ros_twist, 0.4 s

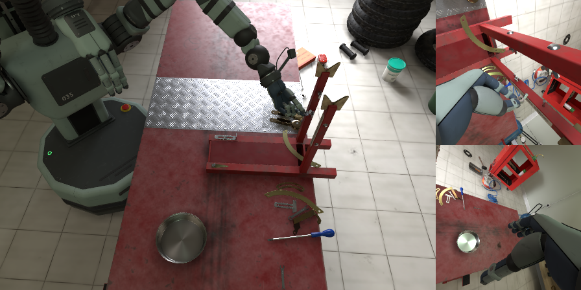R 447 11 535, 0 0 -100, 100 0 0, 81, tips 13 -10 103, 18 89 104, 3 90 105, -11 90 102. L 649 429 265, 99 -13 10, -12 -10 99, 0, tips 13 -34 104, 14 -46 106, 5 -37 56, -9 -35 50. Camera 919 -132 945, -42 37 -83, 67 74 0

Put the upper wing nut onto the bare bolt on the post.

right_twist: {linear: {x: 0.000, y: 0.000, z: 0.000}, angular: {x: 0.00, y: 0.00, z: 0.00}}
right_gripper: {position: 0.081}
right_thumb: {thumb_x: 0.000, thumb_y: 0.000, thumb_z: 0.000}
right_index: {index_x: 0.000, index_y: 0.000, index_z: 0.000}
right_middle: {middle_x: 0.000, middle_y: 0.000, middle_z: 0.000}
right_ring: {ring_x: 0.000, ring_y: 0.000, ring_z: 0.000}
left_twist: {linear: {x: 0.043, y: 0.025, z: 0.041}, angular: {x: 0.25, y: -0.02, z: -0.04}}
left_gripper: {position: 0.000}
left_thumb: {thumb_x: 0.000, thumb_y: 0.000, thumb_z: 0.000}
left_index: {index_x: 0.000, index_y: 0.000, index_z: 0.000}
left_middle: {middle_x: 0.000, middle_y: 0.000, middle_z: 0.000}
left_ring: {ring_x: 0.000, ring_y: 0.000, ring_z: 0.000}
